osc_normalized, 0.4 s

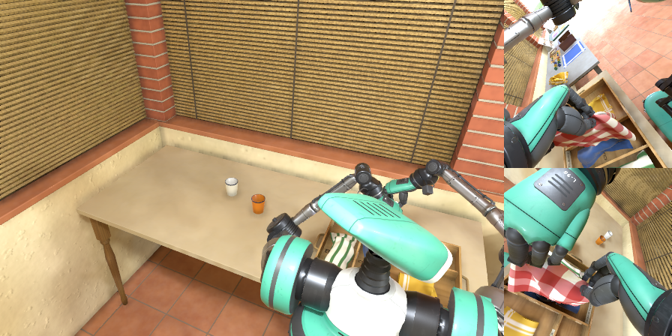R 526 -4 1119, 0 1 -100, 1 100 1, 0, tips 16 37 123, 21 56 124, 4 47 125, -13 47 122, -28 50 109. L 395 -4 1117, 0 0 -100, 0 100 0, 0, tips 14 -35 125, 21 -49 125, 4 -51 125, -13 -47 122, -28 -49 109. Base. Camera -556 8 1915, 76 38 -54, 44 -90 -1

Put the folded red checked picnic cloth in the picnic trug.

[0.012, 0.072, -0.119, 0.000, 0.000, 0.000, 1.00, 0.000, 0.000, 0.000, 0.000, 0.000, 0.000, 0.000, 0.000, 0.000, 0.000, 0.000, 0.000, 0.000, 0.000, 0.000, 0.017, 0.068, -0.119, 0.000, 0.000, 0.000, 1.00, 0.000, 0.000, 0.000, 0.000, 0.000, 0.000, 0.000, 0.000, 0.000, 0.000, 0.000, 0.000, 0.000, 0.000, 0.000, 0.000, 0.000, 0.000]
